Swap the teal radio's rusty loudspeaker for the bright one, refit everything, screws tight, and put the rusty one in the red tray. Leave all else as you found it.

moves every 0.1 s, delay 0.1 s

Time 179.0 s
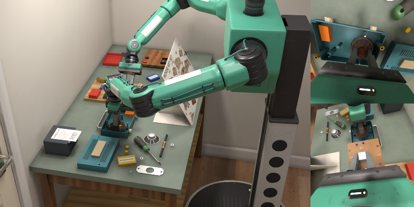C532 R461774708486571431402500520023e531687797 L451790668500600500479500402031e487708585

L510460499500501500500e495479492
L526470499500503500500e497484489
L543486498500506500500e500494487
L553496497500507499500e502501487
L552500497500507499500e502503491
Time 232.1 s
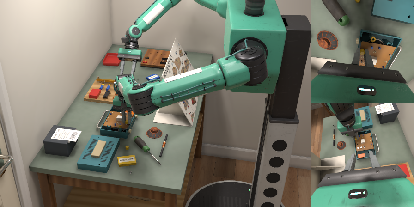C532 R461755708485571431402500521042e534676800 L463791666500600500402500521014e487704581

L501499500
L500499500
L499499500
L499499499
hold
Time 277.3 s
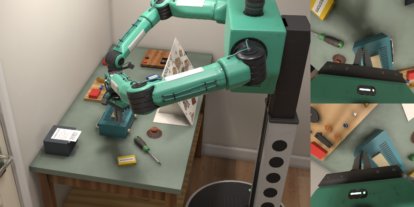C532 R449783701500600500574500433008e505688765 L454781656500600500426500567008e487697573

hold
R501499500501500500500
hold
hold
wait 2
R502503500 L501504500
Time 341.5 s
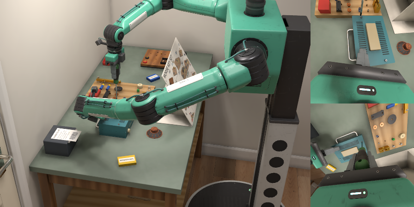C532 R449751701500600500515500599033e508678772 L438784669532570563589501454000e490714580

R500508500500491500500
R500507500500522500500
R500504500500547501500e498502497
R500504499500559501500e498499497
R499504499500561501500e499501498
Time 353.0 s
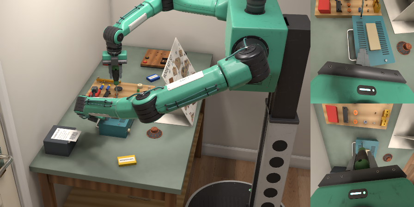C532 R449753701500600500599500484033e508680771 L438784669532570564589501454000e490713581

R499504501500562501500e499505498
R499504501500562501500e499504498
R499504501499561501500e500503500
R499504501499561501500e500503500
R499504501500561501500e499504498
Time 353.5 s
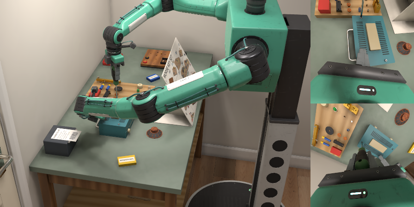C532 R449753701500600500530500404033e508681771 L438784669532570564589501454000e490713582

R499504501500561501500e499504498
R499504502499561501500e499503499
R500504502499561501500e500505500
R500504502500561501500e501505501
R500504501500561501500e501504501
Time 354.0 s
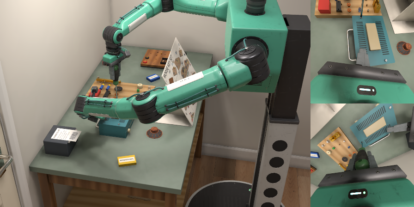C532 R448753701500600500428500431033e508682771 L438784669532570563589501454000e490713582

R500504501500561501500e501504501
R500504501500557501500e501503501
R500504501500537501500
R500504501500515501500
hold
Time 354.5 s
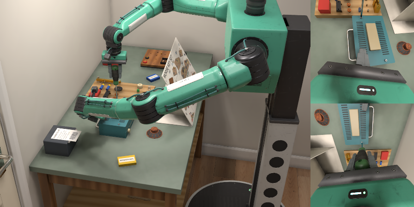C532 R449753701500600500401500511033e508682771 L438784669532570564589501454000e490713581

hold
R500499501500497500500
R500495500500491500500
R500495500500472500500
R500497499501452500500e499497498
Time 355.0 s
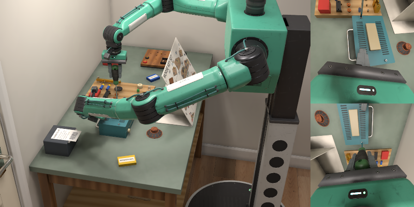C532 R448752702500600500400500501033e509682772 L438784669532570563589501454000e490713581

R500499499501443500500
R500499499500441500500e498498497
R500500500500440500500
R500499500500442500500
R501500499501441500500e498499497
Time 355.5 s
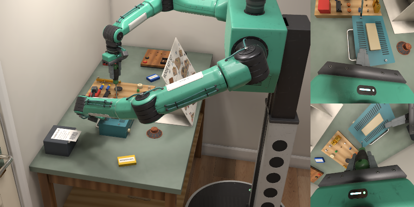C532 R448751701499600500450500413033e508681771 L438784669532570563589501454000e490713581

R501499499501441500500
R501499500501441500500
R501500500500441499500e498500497
R501500500500440499500
R500499500500440500500
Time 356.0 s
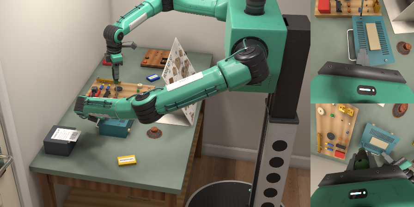C532 R449751701500600500554500416033e508680771 L438784669532570563589501454000e490713581

R501500500501440500500e499500498
R501500500501442500500
R500499500500441500500e499497499
R500500501500440500500
R500499501500440500500
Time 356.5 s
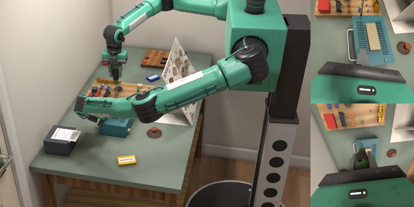C532 R449752701500600500599500510033e508680771 L438784669532570564589501454000e490714581

R500499500501441500500e499498498
R501500500501441500500
R500499500500440500500
R500500501500441500500e500500500
R500500501500445500500
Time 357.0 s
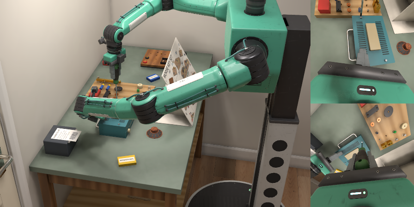C532 R449751701500600500536500593033e508680771 L438784669532570563589501454000e490713581

R500504500500466500500
R500507500500487500500
R500506500
R500504500
hold
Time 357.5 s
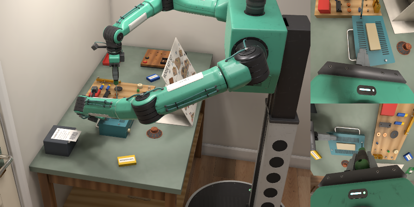C532 R449752702500600500494500600033e508680771 L438784669532570563589501454000e490713581

hold
R500505500500525501500
R500505500500549501500e499503498
R500504500500559501500e499502498
R500504500499560501500e498502497
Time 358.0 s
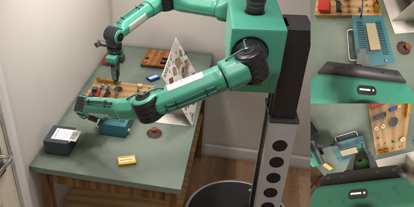C532 R449753701500600500549500587033e508680771 L438784669532570563589501454000e490713582

R500504500499561501500e500503500
R499504500499562501500e500504500
R499504499500561501500e499505498
R499504499500561501500e499504498
R499504500499560501500e500503500
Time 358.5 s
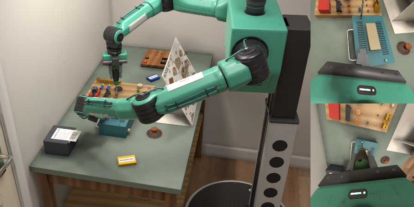C532 R449753701500600501600500495033e508681771 L438784669532570563589501454000e490713582

R499504501499561501500e501504501
R499504500500562501500e499505498
R499504500500561501500e499504498
R499504501500561501500e499504498
R499504501499561501500e501504501
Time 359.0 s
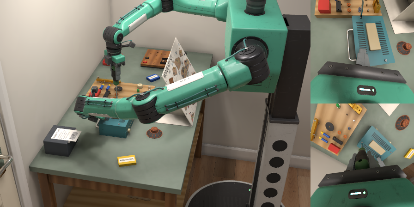C532 R449753701500600500540500408033e508682771 L438784669532570564589501454000e490713582

R499504501500561501500e501504501
R499504501500563501500e499505498
R499504501500562501500e500505499
R500504502500559501500e501504501
R500504502500546501500e500504500
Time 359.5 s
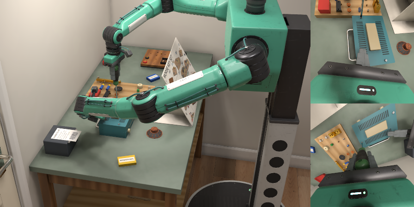C532 R448753701500600500438500421033e508683771 L438784669532570564589501454000e490713582

R499504501500532501500e500502500
R500500500500500500500 L500500500500500500500
hold
hold
hold
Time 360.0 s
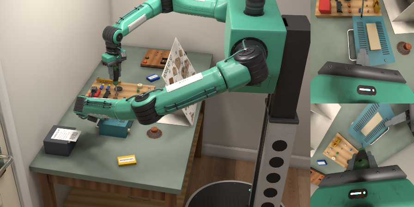C532 R448753701501600500428500431033e508683771 L437784669532570564589501454000e490713581

hold
hold
Re498494497
Re496482495
Re495474493 Le501503505
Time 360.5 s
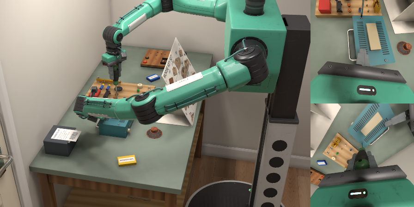C532 R448753701500600499428500431033e508679771 L437784669532570564589501454000e490713581

Re495473491
Re495472489
Re496478490
hold
hold
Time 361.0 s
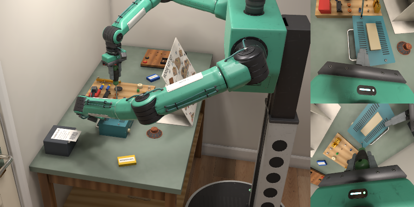C532 R448753701500600500428500431033e507666768 L437784669532570564589501454000e490713581

hold
L502492500
L502482500500500500540
L503470500500501501540e496484491
L506466499501504503540e495480489
L508467498504515513525
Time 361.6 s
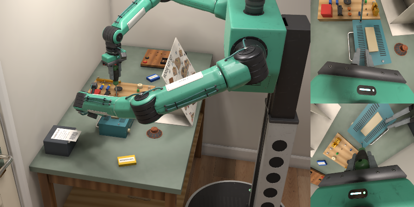C532 R448753701500600500428500431033e507667768 L438776669532571563588502453036e489707576

L510473497507528524500
L513476496509536531500
R501499500 L515476496510539533500
R501492500 L517476496510539533500e501488484
R501484499 L517475496510539533500e502487483
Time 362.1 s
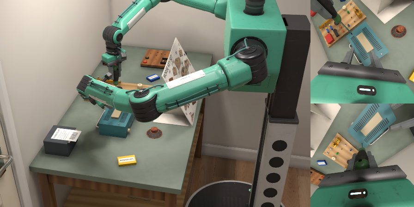C532 R448753701500600500428500431033e507666768 L445762668529578556538544419050e489700566

R503478497499501500500 L516475496510539533500e504489482
R506477493496504499500 L516474497510540534500e504492484
R511484485487513496500 L516475497510539534500e504494485
R515491477477522492500 L516474498510539534500e505494484
R519496470469528490500 L516475498510539533500e507496482
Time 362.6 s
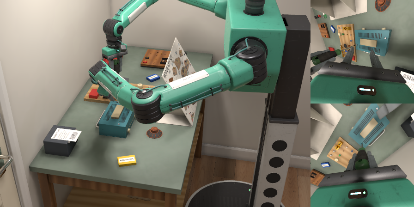C532 R451743696503599486419495442033e510666773 L453749666517583553446553435050e492695555

R520497464466532489500 L516475499510539533500e507498484
R520496463465533489500 L516475499509538533500e507499485
R518495466467531489500 L515476498509535531500e507500486
R514495475474524491500 L512482498507527524500e506501489
R509497483483517494500 L508487499505519515500
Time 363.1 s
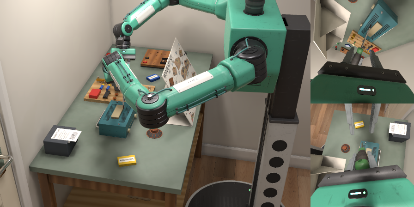C532 R461741679498574432400496498033e520682787 L460736665506580560401510497050e497693546

R505498491491509497500 L504494499502510507500
R502500497
R501499499
hold
L502499500
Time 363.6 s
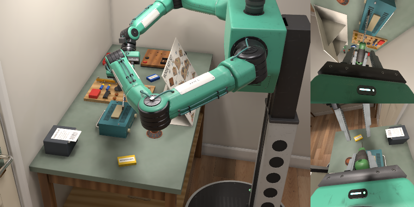C532 R462741676493566425401500510033e522684789 L462734665506579561400500509050e497694546

hold
R502499500
R503499499 L502499499
hold
hold
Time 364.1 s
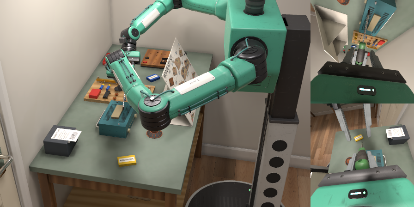C532 R463741676493566425400500510033e522684789 L462734665506579561400500509050e497694546

R501499500
hold
L502502503500500501500
L502508507
L503514511
L503519515
L503520516
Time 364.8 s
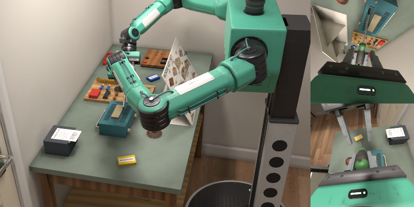C532 R463741676493566425400500510033e522684789 L462738668505579561400500509050e496697549

L504517514
L502510509
L502504503501500500500
hold
L501499499
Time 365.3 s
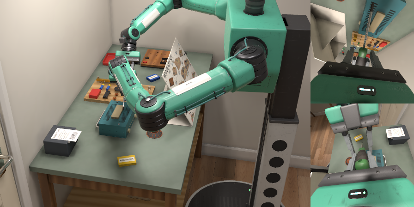C532 R463741676493566425400500510033e522684789 L463745673506579561400500509050e495700552

L501498500500500500460
L501499500500500500460
L501499500500500500460
L502499500500500500473
hold
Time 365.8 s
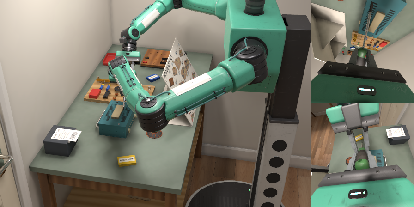C532 R463741676493566425400501510033e522684789 L463745673505579561400500509026e495700553

L502499499
hold
hold
R500499500500500501521
hold
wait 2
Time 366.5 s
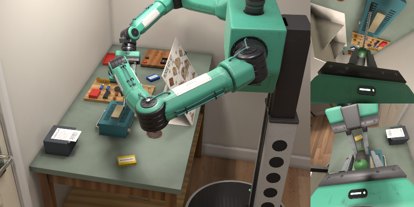C532 R462741676493566425400500509054e522684789 L463745673506579561400500509026e495700553

R502496503
R503490510
R504482520e511493511
R505474529e518490517
R505472530e519491517 L499500496499499500500
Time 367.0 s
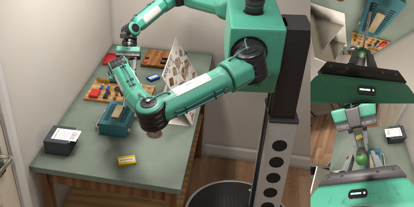C532 R463734684492566425400500510054e528681795 L463745673506579562400500509026e495700552

R505478523e514493512 L495503487497498500500
R503487514 L488507474494497500500e502494491
R501493504 L480511461491496499500e504491487
R502497499501496500496 L476514453490495499500e505492487
R505498497502490502500 L475514450489494499500e506492486
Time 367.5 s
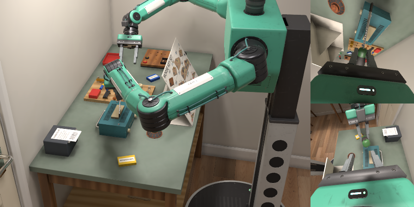C532 R464728691494566425400500508050e532679798 L455750658503585552400502503026e497696547

R510497496504480505500 L475515448488493499500e506493487
R514495495507469508500 L475515449488493499500e504494491
R516493495509462509500 L475514449488493499500e503494493
R517493495510459510500 L475514449488494499500e502494495
R517493496510457510500 L474514448488494500500
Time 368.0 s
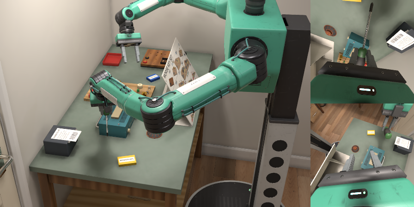C532 R471725689523576439413489452050e522677790 L441758631500595533401504490026e500693541

R516493496510457510500 L475514449488494500500
R515493497510457510500e474484468 L475514449488493499500
R514493499510458510500e476481467 L476513450488493499500
R513492499510459510500e479482468 L476513451488494500500
R512493499510460509500e482484470 L477513452489494500500
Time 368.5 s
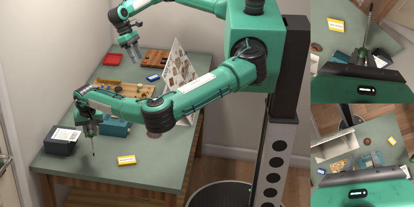C532 R478722687540590482476491403050e510669774 L427767603499599511403502477026e500692540

R510493499508466508500 L480510459490495499500
R507495500506475506500 L486507470492496500500
R504497501504485504500 L492503483495498500500
L498500493
R502499501500499500500 L501499500
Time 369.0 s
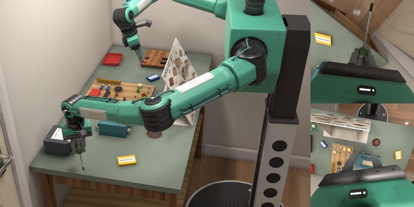C532 R481720687533594506517500401050e506664766 L420770589500600500404500472026e499692542

hold
hold
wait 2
R501499502 L501498502
hold
hold
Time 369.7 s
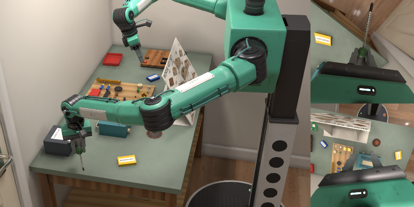C532 R480720687534594506516500401050e506664766 L420771589500600500404500472026e499692543

L501498501
hold
B500500499
B500499492
B500498480
B501496465
B501495452
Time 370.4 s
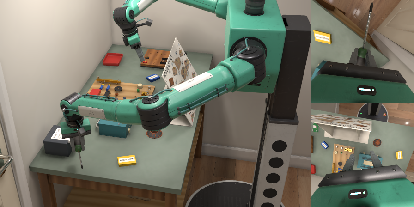C532 R482720692534594504512500401050e513664773 L417771597500600501403500476026e492692550

B501494441
B501493434
B501492428
B501493426
B501493428
